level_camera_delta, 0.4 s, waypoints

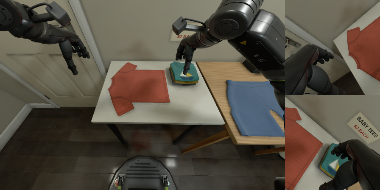R 165 260 356, 0 100 0, -6 0 100, 82, tips 15 -2 125, 21 93 127, 4 96 125, -12 95 122, -28 95 107. L -233 228 321, 0 100 0, -8 0 -100, 84, tips 15 3 125, 21 -96 127, 4 -96 126, -12 -96 122, -28 -97 106. Base. Camera 1238, 0 81 59, 100 0 0

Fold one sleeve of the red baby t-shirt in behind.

R485534483500495500488t500508500i500495499m500492500r500492500l500492502 L541537474500504500495t500494500i500492498m500508500r500508500l500505501 B500500500
